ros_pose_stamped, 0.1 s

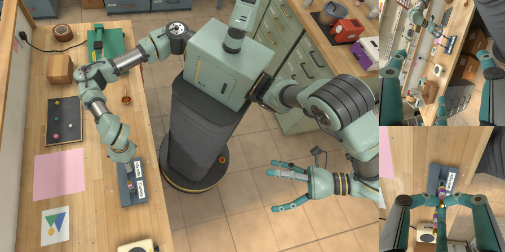R 499 -107 154, 0 0 -100, -50 86 0, 8, tips 0 -13 131, 11 5 132, -10 5 132. L 329 353 382, 38 -79 -48, -89 -18 -41, 142, tips 0 82 147, 71 -41 147, -71 -41 147. Base. Camera 660 190 1037, -44 -19 -88, -57 81 11
right_pose: {position: {x: 0.4995, y: -0.1073, z: 0.1543}, orientation: {x: -0.261, y: 0.965, z: 0.002, w: 0.000}}
right_gripper: {position: 0.0083}
right_thumb: {thumb_x: 0.0000, thumb_y: -0.0127, thumb_z: 0.1315}
right_index: {index_x: 0.0112, index_y: 0.0051, index_z: 0.1316}
right_middle: {middle_x: -0.0103, middle_y: 0.0052, middle_z: 0.1318}
left_pose: {position: {x: 0.3293, y: 0.3529, z: 0.3817}, orientation: {x: 0.598, y: -0.620, z: 0.483, w: 0.157}}
left_gripper: {position: 0.1421}
left_thumb: {thumb_x: 0.0000, thumb_y: 0.0820, thumb_z: 0.1466}
left_index: {index_x: 0.0711, index_y: -0.0410, index_z: 0.1465}
left_middle: {middle_x: -0.0711, middle_y: -0.0410, middle_z: 0.1465}
base: {forward: 0.0000, left: 0.0000, turn_left: 0.000}

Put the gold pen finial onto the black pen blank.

right_pose: {position: {x: 0.4997, y: -0.1067, z: 0.1541}, orientation: {x: 0.085, y: 0.996, z: 0.001, w: 0.000}}
right_gripper: {position: 0.0000}
right_thumb: {thumb_x: 0.0000, thumb_y: -0.0110, thumb_z: 0.1305}
right_index: {index_x: 0.0073, index_y: 0.0043, index_z: 0.1292}
right_middle: {middle_x: -0.0072, middle_y: 0.0027, middle_z: 0.1299}
left_pose: {position: {x: 0.3294, y: 0.3527, z: 0.3819}, orientation: {x: 0.598, y: -0.621, z: 0.483, w: 0.157}}
